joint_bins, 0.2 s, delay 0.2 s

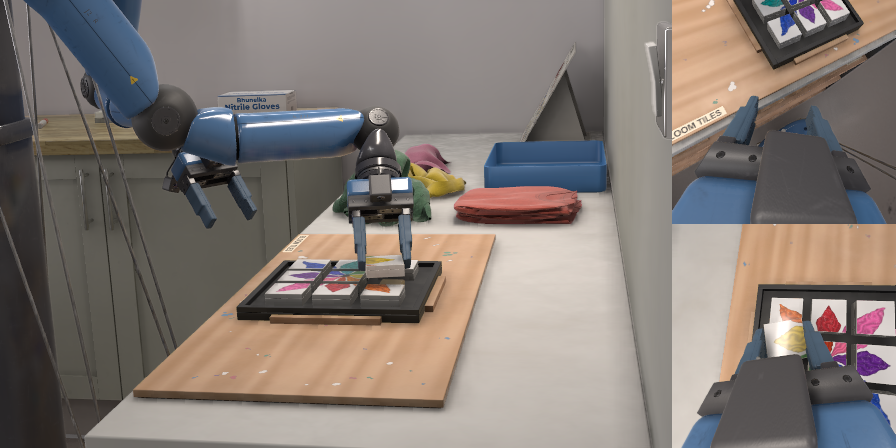R joints -23 25 63 -42 -97 99, 577 -163 75, 15 -66 -73, -98 -22 0, 53. L joints -46 -39 130 -7 -48 10, 284 34 99, 54 -43 -72, -62 -78 0, 70. Torso joints 751. Base. Camera 842 -1639 459, -21 95 -22, 98 21 -5

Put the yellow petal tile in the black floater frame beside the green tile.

127 140 106 131 126 145 119 128 128 128 128 128 128 190 128 128 128 128
